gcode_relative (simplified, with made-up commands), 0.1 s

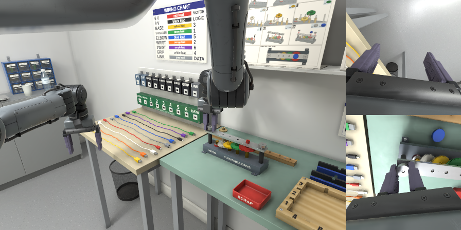R 506 -393 886, 0 0 -100, -63 -78 0, 24. L 481 108 876, 0 0 -100, 0 100 0, 94. Base. Camera -295 -109 1261, 93 -15 -35, -18 -98 -5

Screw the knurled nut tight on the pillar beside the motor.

T1 G91 G1 X0.2 Y0.4 Z-0.1 A0.0 B0.0 C-12.0 S0.1
